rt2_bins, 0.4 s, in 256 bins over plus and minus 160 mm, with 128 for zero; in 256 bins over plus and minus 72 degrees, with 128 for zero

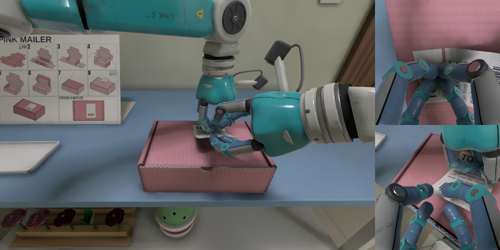R 389 -56 136, 57 62 -53, -5 -62 -78, 23, tips 0 -16 123, 16 0 123, 0 21 124, -16 0 123. L 480 -61 85, 2 -3 -100, -72 -69 0, 5, tips 0 10 119, 8 0 119, 0 -8 119, -9 0 119. Base. Head 0 32. Camera 165 0 288, 85 0 -53, 0 -100 0

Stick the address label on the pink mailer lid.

0 125 128 131 128 135 128 219 128 128 128 128 128 128 128 132 131 128 128 128 128 128 128 128 128 128 233 128 127 128 128 128 128 128 128 128 128 128 128 128 128 128 128 128
